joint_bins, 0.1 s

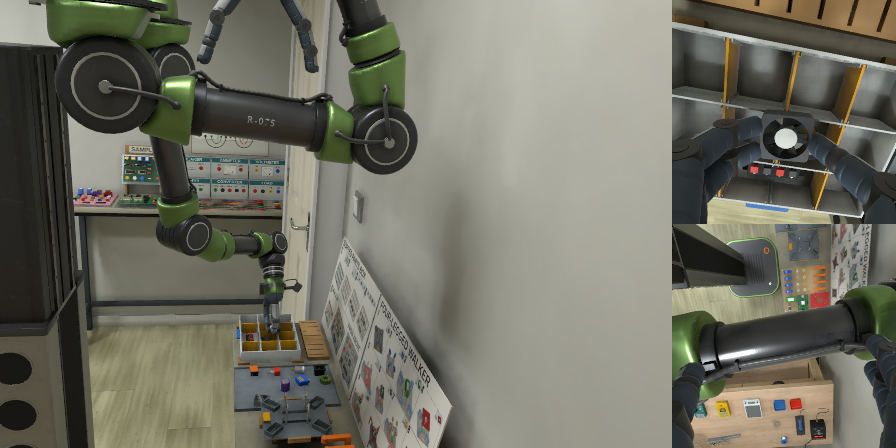R joints -4 76 129 -3 115 2, 274 -202 1619, 0 0 -100, 100 0 0, 126, tips 0 -75 146, 12 74 147, -12 74 147. L joints 45 5 72 31 -103 50, 369 429 861, 0 0 -100, 9 -100 0, 36, tips 0 28 145, 12 -25 147, -12 -25 147. Torso joints 829. Base. Camera 235 -981 1625, 20 93 -30, 98 -18 8

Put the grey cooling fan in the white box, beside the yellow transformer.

128 128 128 128 128 128 255 128 128 128 128 128 128 128 128 128 130 131 121 126 129 121 42 128 128 128 128 128 128 128 128 128 128 128 128 128
